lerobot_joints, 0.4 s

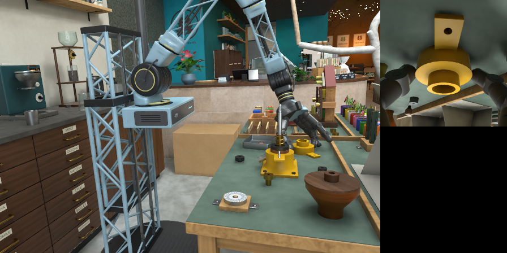R joints 3 36 18 124 -82 38 53, 652 -3 31, 29 -41 -86, 84 55 2, 78, tips 0 -51 176, 30 95 176, 0 50 178, -30 100 175. Torso joints 480. Camera 544 -1109 349, -28 94 -21, 96 27 -6
{"j1.pos": 2.9, "j2.pos": 36.1, "j3.pos": 17.8, "j4.pos": 124.5, "j5.pos": -82.2, "j6.pos": 37.9, "j7.pos": 52.7, "grip.pos": 51, "thumb_x.pos": 0.0, "thumb_y.pos": -51.4, "thumb_z.pos": 175.7, "index_x.pos": 30.3, "index_y.pos": 95.2, "index_z.pos": 175.8, "middle_x.pos": 0.0, "middle_y.pos": 49.6, "middle_z.pos": 178.0, "ring_x.pos": -30.3, "ring_y.pos": 99.6, "ring_z.pos": 174.8, "t1.pos": 480.3}

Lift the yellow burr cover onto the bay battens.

{"j1.pos": 4.0, "j2.pos": 32.9, "j3.pos": 18.9, "j4.pos": 124.4, "j5.pos": -76.6, "j6.pos": 39.0, "j7.pos": 48.0, "grip.pos": 61, "thumb_x.pos": 0.0, "thumb_y.pos": -61.1, "thumb_z.pos": 175.8, "index_x.pos": 30.3, "index_y.pos": 110.2, "index_z.pos": 167.9, "middle_x.pos": 0.0, "middle_y.pos": 58.7, "middle_z.pos": 178.0, "ring_x.pos": -30.3, "ring_y.pos": 112.6, "ring_z.pos": 166.8, "t1.pos": 480.3}
